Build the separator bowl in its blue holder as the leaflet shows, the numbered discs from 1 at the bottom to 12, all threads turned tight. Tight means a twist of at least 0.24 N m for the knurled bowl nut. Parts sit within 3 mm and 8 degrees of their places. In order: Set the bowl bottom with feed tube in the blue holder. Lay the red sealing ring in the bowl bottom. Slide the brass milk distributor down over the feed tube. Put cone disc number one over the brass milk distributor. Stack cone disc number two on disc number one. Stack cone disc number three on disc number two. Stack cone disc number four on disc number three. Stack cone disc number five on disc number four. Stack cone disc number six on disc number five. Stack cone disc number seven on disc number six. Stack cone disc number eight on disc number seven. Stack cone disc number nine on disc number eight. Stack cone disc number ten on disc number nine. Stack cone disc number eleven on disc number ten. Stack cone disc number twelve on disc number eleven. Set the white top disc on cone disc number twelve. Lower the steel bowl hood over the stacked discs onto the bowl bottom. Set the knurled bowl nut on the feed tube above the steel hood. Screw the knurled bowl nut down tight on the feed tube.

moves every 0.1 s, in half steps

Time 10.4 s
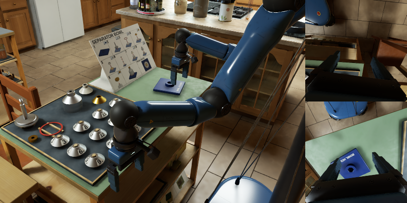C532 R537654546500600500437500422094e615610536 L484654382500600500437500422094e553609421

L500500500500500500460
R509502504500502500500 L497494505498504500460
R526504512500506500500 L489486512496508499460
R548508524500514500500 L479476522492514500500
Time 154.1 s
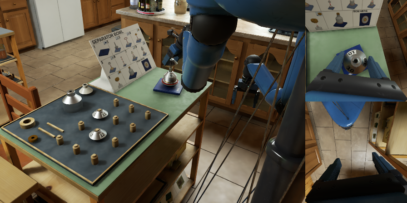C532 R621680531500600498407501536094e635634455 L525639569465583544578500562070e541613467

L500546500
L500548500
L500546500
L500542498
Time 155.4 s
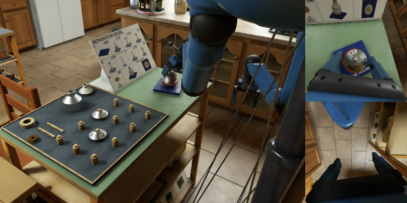C532 R621680531500600498407501536094e635634455 L526652568465583544578501562081e542616464

L521448470
L519434457500498500500
L500434441500490500500
L474448427500480500500
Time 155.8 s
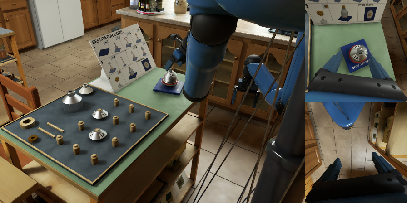C532 R621680531500600498407501536094e635634455 L527639557463583542575500566081e543619459

L445476428500474500500
L422504433498470500500
L413518437498468500500
L412522439500468500500
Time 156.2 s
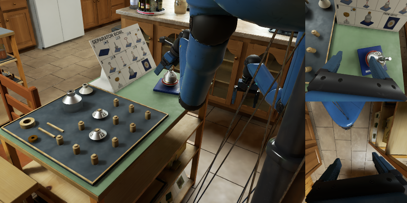C532 R621680531500600498407501536094e635634455 L511640543455583533558500581081e539624452

L414522440500468500500
L414522440500468500500
L414522440500470502500
L414522440500470502500
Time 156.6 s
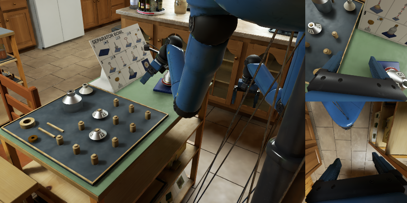C532 R621680531500600498407501536094e635634455 L492645529448583521538500593081e534627445

L414522440500468500500
L414522440500468500500
L416522440498470500500
L416522440498470500500
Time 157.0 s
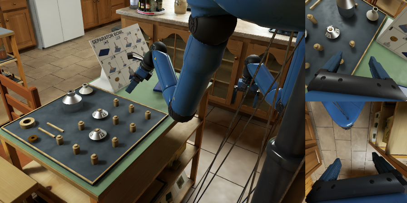C532 R621680531500600498407501536094e635634455 L473650516445583508515500599081e529628440

L417522438500470500500
L419524438500470502500
L418522440500468502500
L418522440500468500500
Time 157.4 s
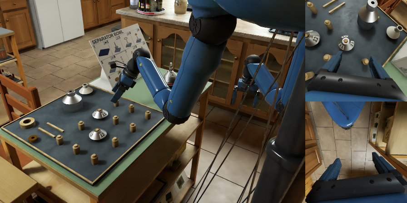C532 R621680531500600498407501536094e635634455 L455655502445583495491500600081e524629437

L422520443500472500500
L429518447500474500500
L445514460500480500500
L464508474500486502500
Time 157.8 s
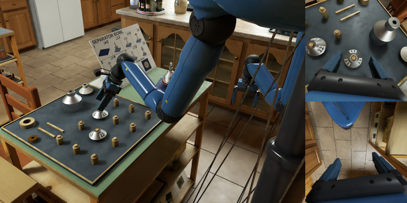C532 R621680531500600498407501536094e635634455 L441659492447583486474500596081e519628437

L482504486500492502500
hold
hold
hold
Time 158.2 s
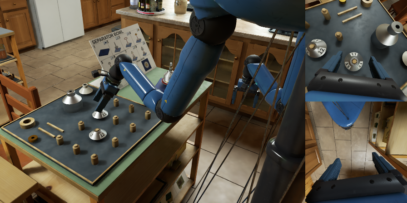C532 R621680531500600498407501536094e635634455 L440659491447583484471500596081e518627437

hold
L500512500
L500524498
L502534498
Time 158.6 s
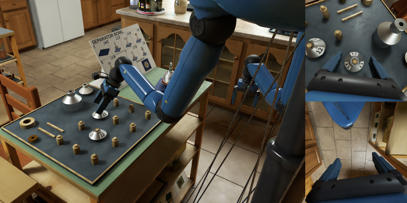C532 R621680531500600498407501536094e635634455 L440663490447583484471500596081e518628437

L502538498
L502536498
L502528498
L502516500
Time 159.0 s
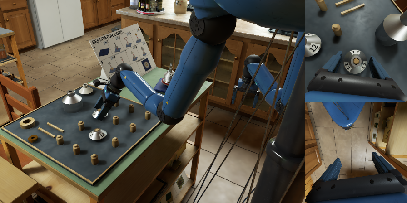C532 R621680531500600498407501536094e635634455 L440670490447583484471500596081e519628436

L500504500
hold
L500498500500500500481
hold
hold
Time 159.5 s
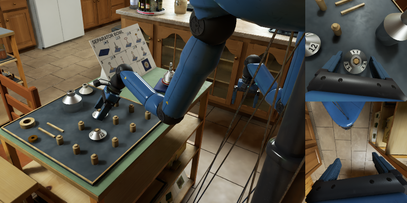C532 R621680531500600498407501536094e635634455 L440670490447583484471500596077e519628436

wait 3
L500500500500500500491
hold
hold
L500480500
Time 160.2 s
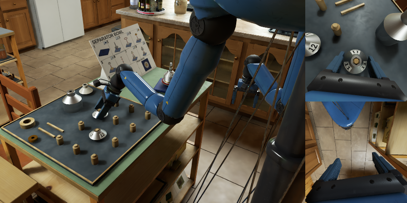C532 R621680531500600498407501536094e635634455 L440670490447583484471500596069e519628436

L502460502
L510444518500504500500
L523438537500510500500
L540448561500516500500
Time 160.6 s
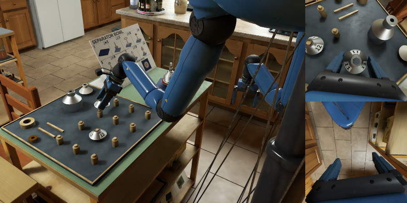C532 R621680531500600498407501536094e635634455 L444658496446583487477500597069e519627438

L555464579498520500500
L562472586500522500500
L564474587500522500500
L569472584500524500500
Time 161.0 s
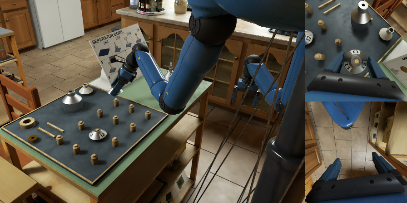C532 R621680531501600498407501536094e635634455 L457651515444583496493501600069e521625446

L571472580500524498500
L574474576502524498500
L577474573502524500500
L579474571500524500500
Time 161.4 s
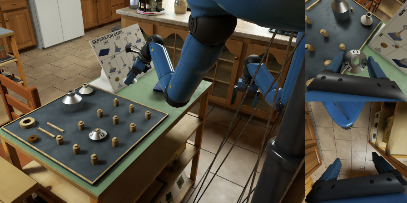C532 R621680531501600498407501536094e635634455 L474646532444583506511500599069e526622454

L582472570500522500500
L584472566500522500500
L587472563500524498500
L590472559500524498500
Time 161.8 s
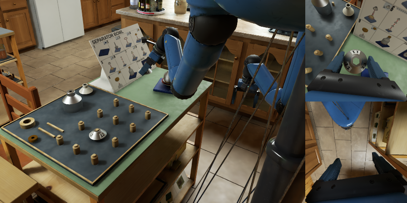C532 R621680531501600498407501536094e635634455 L493640547447583516529500596069e532617462

L591474555500522500500
L591476553500520500500
L591482555500518500500
L586490557502514498500
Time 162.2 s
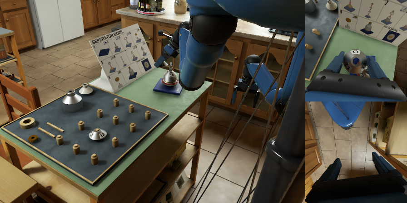C532 R621680531501600498407501536094e635634455 L513635559449583523542501591069e539612469

L578494557502508498500
L558498545500504500500
L539502530
L520502514
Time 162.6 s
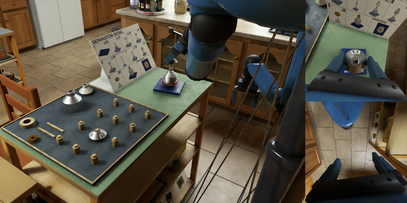C532 R621680531500600498407501536094e635634455 L524635568450583525545500590069e545605476

L505500505
L500500500
hold
hold
hold
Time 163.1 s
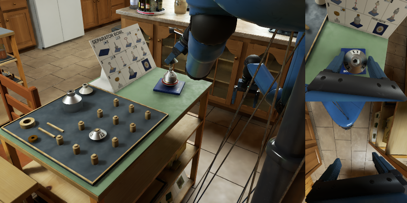C532 R621680531500600498407501536094e635634455 L524635569450583525545500589069e546604476

L500516500
L500532500500496500500
L498542498
L500544500
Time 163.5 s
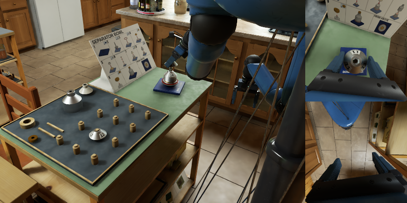C532 R621680531500600498407501536094e635634455 L524641569449583524543500590069e546605476

L500546498
L500544498
L500540500
L500532500500500500512
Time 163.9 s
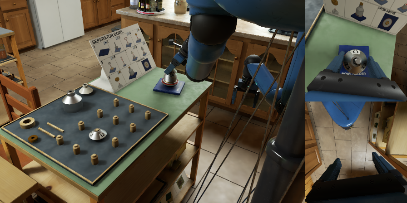C532 R621680531500600498407501536094e635634455 L524651569449583524543500590069e545606475

L500520498
hold
hold
hold
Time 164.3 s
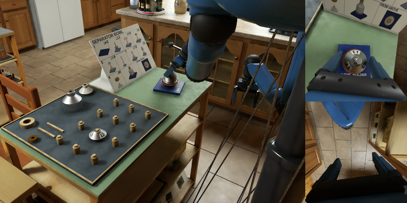C532 R621680531500600498407501536094e635634455 L524654568449583524543500590081e545606475

hold
hold
hold
L509484496
L520466490
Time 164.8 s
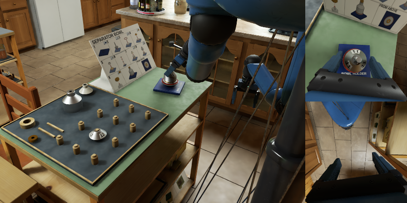C532 R621680531500600498407501536094e635634455 L526651568450583524543500590081e546606475

L532444482
L535430468500498500500
L517434446500494500500
L491448427500492500500
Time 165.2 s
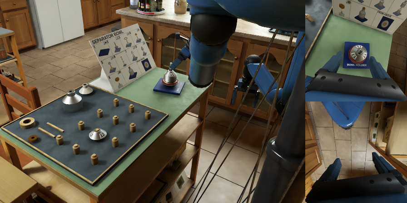C532 R621680531500600498407501536094e635634455 L531638559449583523541500591081e548610471

L460478416498488500500
R498498500 L438504414498488500500
L427516416500488500500
L427520418500486502500
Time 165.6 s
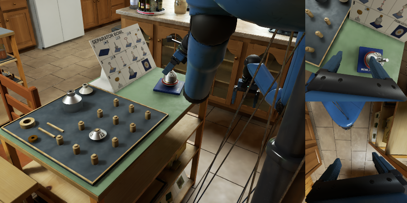C532 R621680531500600498407501536094e635634455 L518638540448583519533499594081e543620458

L429520420498486502500
L429520420498488500500
L429520420500488500500
L431520420500486502500
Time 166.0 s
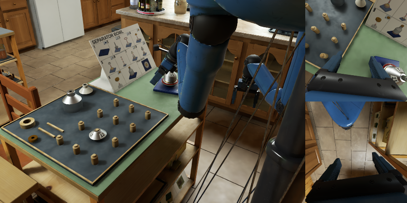C532 R621680531500600498407501536094e635634455 L503642523446583514524500597081e538627444

L431520420500486502500
L431520420500488500500
L431520418500488500500
L431518418498488502500
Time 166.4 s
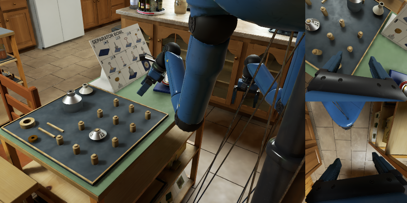C532 R621680531500600498407501536094e635634455 L487647505445583508515500599081e534632431

L431518420498488502500
L431518420500488500500
L433520421500488500500
L431520420500486502500
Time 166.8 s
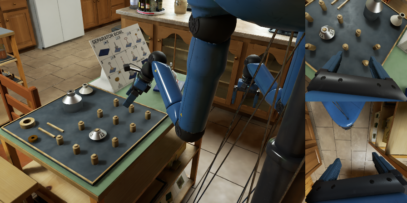C532 R621680531500600498407501536094e635634455 L472651487445583503506500600081e534634419

L431518420500486502500
L433518421500488500500
L433518421500488500500
L431518420500488502500
